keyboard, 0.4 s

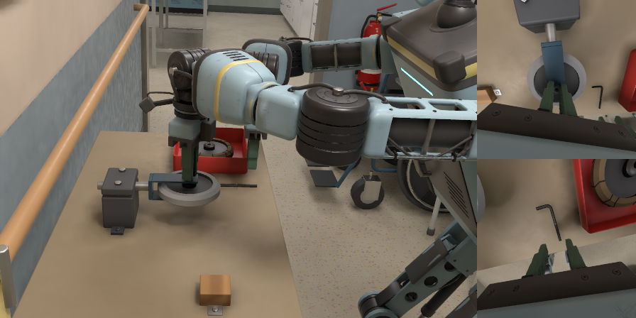R 59 506 1072, -2 100 0, -2 0 100, 36. L -69 473 930, -1 100 0, 27 1 96, 12. Base. Camera 580, 2 43 90, 100 -6 0

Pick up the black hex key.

R> d1 f12 L> e1 x12
